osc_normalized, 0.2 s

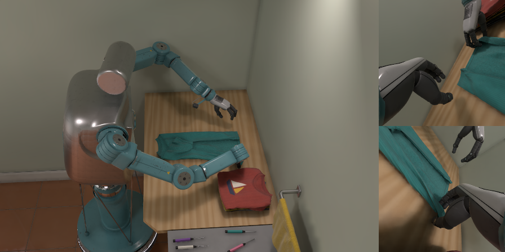R 646 -84 789, 17 0 -98, 24 97 4, 35, tips 15 23 124, 21 71 125, 4 74 125. L 625 150 872, 31 1 -95, -82 50 -27, 43, tips 15 -18 124, 21 -76 126, 4 -76 125. Base. Camera 221 -1229 2220, 11 70 -71, 99 -14 2

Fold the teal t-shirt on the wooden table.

[0.000, 0.000, 0.000, 0.000, 0.000, 0.000, 0.51, 0.001, 0.034, -0.003, 0.000, -0.026, -0.003, 0.000, -0.023, 0.000, 0.000, 0.000, 0.000, 0.000, 0.000, 0.000, 0.09, 0.000, 0.000, 0.000, 0.000, 0.000, 0.000, 0.000, 0.000, 0.000, 0.000, 0.000, 0.000]
